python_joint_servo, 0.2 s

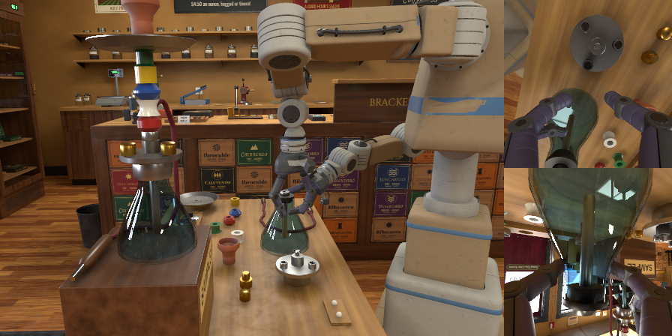R joints 22 0 -55 76 -15 -23 -73, 403 139 120, 44 76 -47, -86 50 0, 49, tips 0 -34 146, 0 32 146. L joints 93 35 -112 113 -69 -7 41, 337 248 158, 0 -1 -100, 58 82 -1, 38, tips 0 28 146, 0 -27 147. Torso joints 507. Base. Camera -4 1048 462, 48 -85 -22, -87 -49 -1
right.servo_j([0.375, -0.001, -0.957, 1.321, -0.254, -0.393, -1.266])
right.gripper.move(0.049)
right.move_thumb(0.000, -0.034, 0.146)
right.move_index(0.000, 0.032, 0.146)
left.servo_j([1.619, 0.613, -1.963, 1.964, -1.207, -0.117, 0.710])
left.gripper.move(0.038)
left.move_thumb(0.000, 0.028, 0.146)
left.move_index(0.000, -0.027, 0.147)
torso.move(0.507)
base.move(0.000, 0.000, 0.000)

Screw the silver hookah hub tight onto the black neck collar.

right.servo_j([0.375, -0.003, -0.958, 1.318, -0.252, -0.392, -1.268])
right.gripper.move(0.034)
right.move_thumb(0.000, -0.006, 0.137)
right.move_index(0.000, -0.008, 0.130)
left.servo_j([1.550, 0.723, -1.966, 2.014, -1.195, -0.206, 0.979])
left.move_index(0.000, -0.028, 0.147)
